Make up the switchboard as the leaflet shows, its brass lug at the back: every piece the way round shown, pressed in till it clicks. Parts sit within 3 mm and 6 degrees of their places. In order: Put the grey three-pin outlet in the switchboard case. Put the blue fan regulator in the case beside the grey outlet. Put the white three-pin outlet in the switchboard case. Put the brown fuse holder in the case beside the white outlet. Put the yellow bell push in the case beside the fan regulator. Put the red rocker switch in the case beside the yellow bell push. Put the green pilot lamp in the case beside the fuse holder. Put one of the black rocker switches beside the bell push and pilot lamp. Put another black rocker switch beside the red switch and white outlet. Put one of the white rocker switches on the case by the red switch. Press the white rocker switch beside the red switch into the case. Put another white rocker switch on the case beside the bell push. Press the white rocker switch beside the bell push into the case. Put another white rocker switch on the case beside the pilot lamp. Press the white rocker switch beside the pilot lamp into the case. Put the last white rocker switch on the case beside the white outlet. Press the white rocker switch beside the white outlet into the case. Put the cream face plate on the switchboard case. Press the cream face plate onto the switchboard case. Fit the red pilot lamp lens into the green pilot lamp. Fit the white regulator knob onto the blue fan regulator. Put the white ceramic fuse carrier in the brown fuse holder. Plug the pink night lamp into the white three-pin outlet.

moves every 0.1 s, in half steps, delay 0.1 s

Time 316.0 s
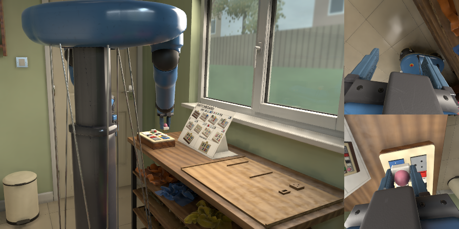C511 R492606693500600500414500449037e493554614 L401620699500600500594500466094e396577621

B503507500
B509520500
R497500503 B515533500
B519543500
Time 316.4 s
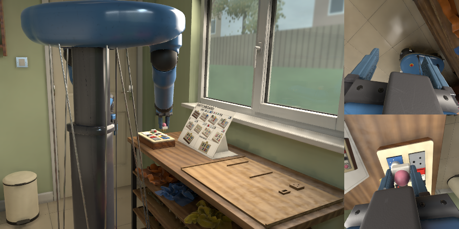C511 R488606697500600500414500449037e490554617 L397619703499600501594501466094e393577624

B522550501
B524553501
B523550500
B521545500
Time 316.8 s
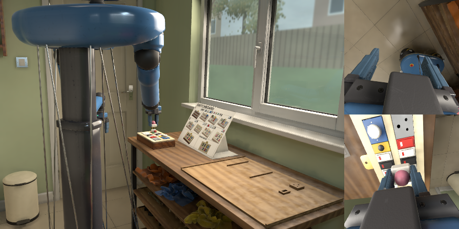C511 R469607715501600500414500449037e474554633 L378621721500600500594500466094e376577640

B516536500
B511525500
B505511500
hold
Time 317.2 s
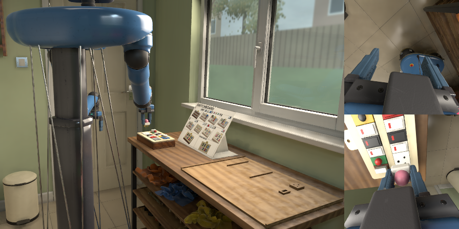C511 R458607726501600499414500449037e461554645 L367621732500600500594499466094e363577652

hold
hold
hold
hold
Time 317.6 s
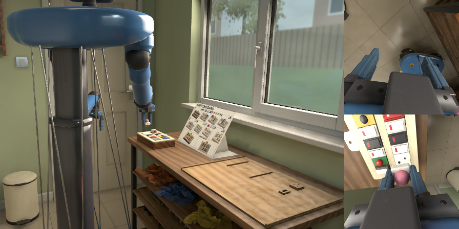C511 R459606725500600500414500449037e461554646 L368620731500600500594500466094e363577653

hold
hold
hold
R499514498
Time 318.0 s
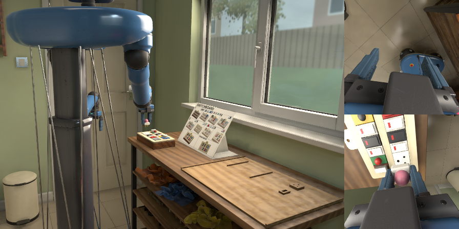C511 R458607726500600500414500449037e460554646 L367621731500600500594500466094e363577653

R496528500
R496528500
R498522501
R499512498
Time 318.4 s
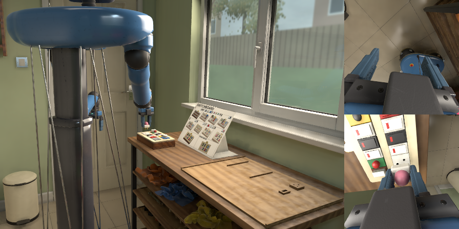C511 R458612725500600500414500449037e460554646 L368620731500600500594500466094e363577653

hold
hold
R500500500
hold
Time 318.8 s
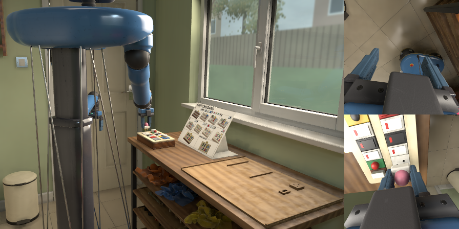C511 R458613725500600500414500449037e460555645 L368620731500600500594500466094e363577653

hold
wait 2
R500498500
R498498501
R498498501
